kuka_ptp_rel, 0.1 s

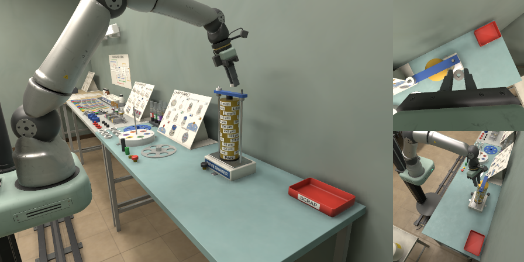R joints 27 31 35 77 -29 61 33, 676 -73 390, 32 -12 -94, -36 -93 0, 25. Torso joints 579. Base. Camera 44 -810 500, 51 81 -29, 84 -54 -3

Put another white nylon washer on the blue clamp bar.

PTP_REL {A1 -0.45, A2 0.66, A3 -0.21, A4 -0.91, A5 -0.21, A6 0.26, A7 -0.02}
GRIP(0.4)
